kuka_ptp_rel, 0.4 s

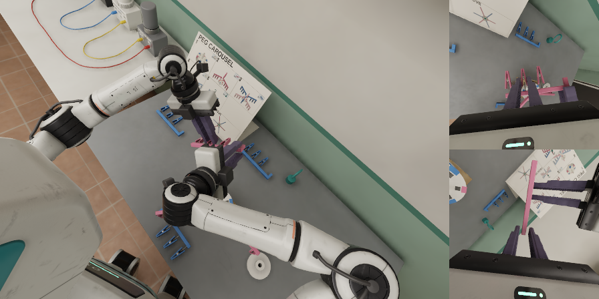R joints 113 32 -101 130 -134 99 -14, 521 -138 312, 87 -18 -46, 49 43 76, 25. L joints 82 5 -50 62 -98 98 56, 551 -47 256, -3 -47 -88, 6 -88 47, 16. Torso joints 355. Base. Camera 209 -156 832, 50 8 -86, 40 -90 14

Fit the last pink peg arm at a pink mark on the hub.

R: PTP_REL {A1 -0.01, A2 0.13, A3 -0.06, A4 0.04, A5 -0.14, A6 -0.29, A7 -0.19}
R: GRIP(2.9)
L: GRIP(0.0)
